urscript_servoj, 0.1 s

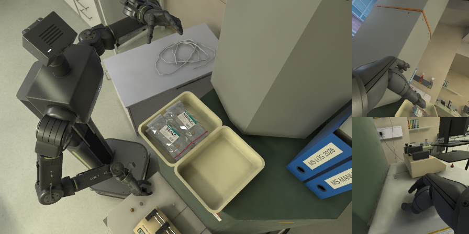R joints -20 36 -33 108 -49 -59 155, 389 -261 934, 72 24 -65, 36 -93 5, 18, tips 13 18 104, 13 60 105, 5 36 62, -8 34 56, -18 33 50. L joints 86 46 -33 130 53 -60 114, 424 63 1654, 30 -95 -10, -87 -23 -43, 81, tips 13 10 103, 18 -89 104, 3 -89 105, -11 -90 102, -24 -88 86. Torso joints 945. Camera 564 -501 2224, -8 45 -89, 99 17 0
servoj([-0.3463, 0.6326, -0.5696, 1.8905, -0.8525, -1.0279, 2.7059]) # right
rq_move(200) # right
set_thumb([0.013, 0.018, 0.104]) # right
set_index([0.013, 0.060, 0.105]) # right
set_middle([0.005, 0.036, 0.062]) # right
set_ring([-0.008, 0.034, 0.056]) # right
set_little([-0.018, 0.033, 0.050]) # right
servoj([1.5059, 0.7985, -0.5690, 2.2654, 0.9253, -1.0455, 1.9905]) # left
rq_move(0) # left
set_thumb([0.013, 0.010, 0.103]) # left
set_index([0.018, -0.089, 0.104]) # left
set_middle([0.003, -0.089, 0.105]) # left
set_ring([-0.011, -0.090, 0.102]) # left
set_little([-0.024, -0.088, 0.086]) # left
set_torso([0.945])

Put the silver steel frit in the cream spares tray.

servoj([-0.4814, 0.5763, -0.4792, 1.9534, -0.9665, -1.1321, 2.7693]) # right
set_thumb([0.013, 0.019, 0.104]) # right
set_index([0.012, 0.061, 0.105]) # right
set_middle([0.006, 0.036, 0.062]) # right
set_little([-0.018, 0.032, 0.050]) # right
servoj([1.5058, 0.7996, -0.5681, 2.2669, 0.9259, -1.0461, 1.9912]) # left
